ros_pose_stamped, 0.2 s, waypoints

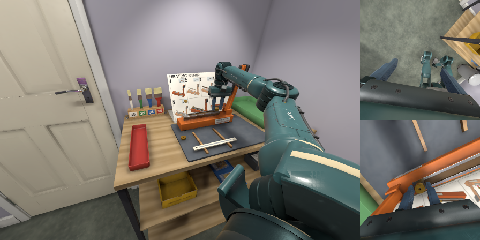R 425 -645 104, 0 1 -100, 59 81 0, 31. L 309 279 220, 0 0 -100, 0 -100 0, 110. Base. Head -42 29. Camera 96 -61 383, 65 -58 -49, -67 -74 0
right_pose: {position: {x: 0.4254, y: -0.6455, z: 0.1041}, orientation: {x: -0.311, y: -0.951, z: -0.003, w: 0.001}}
right_gripper: {position: 0.0314}
left_pose: {position: {x: 0.3092, y: 0.2786, z: 0.2196}, orientation: {x: 1.000, y: 0.000, z: 0.000, w: 0.000}}
left_gripper: {position: 0.1100}
base: {forward: 0.0000, left: 0.0000, turn_left: 0.000}
head: {pan: -0.736, tilt: 0.514}

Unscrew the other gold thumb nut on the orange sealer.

right_pose: {position: {x: 0.4252, y: -0.6454, z: 0.1039}, orientation: {x: -0.452, y: -0.892, z: -0.003, w: 0.001}}
right_gripper: {position: 0.0184}
left_pose: {position: {x: 0.3091, y: 0.2786, z: 0.2196}, orientation: {x: 1.000, y: 0.000, z: 0.000, w: 0.000}}
base: {forward: 0.0001, left: -0.0002, turn_left: 0.000}
